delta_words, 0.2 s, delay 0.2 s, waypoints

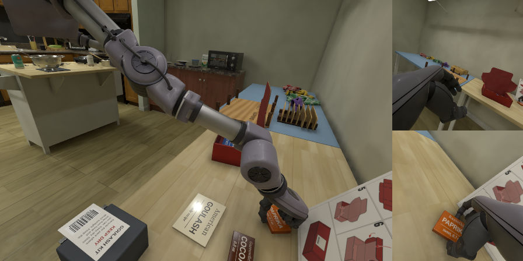R 249 410 324, -2 100 0, 100 2 5, 32, tips 16 14 122, 23 77 121, 5 45 63, -12 43 56, -28 39 51. L -325 196 1137, 51 50 -70, -86 26 -44, 33, tips 15 -23 124, 23 -71 125, 5 -71 125, -13 -71 122, -33 -72 109. Base. Camera 1241, 3 44 90, 100 -7 0

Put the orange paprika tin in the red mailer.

R left 1 up 33 away 2 tipright 1 close 15t501503499i500497499m500500500r500500500l500500500 L left 1 down 1 away 1 tipaway 1 close 1t500500500i500500500m500501500r500501500l500500500 B500500500
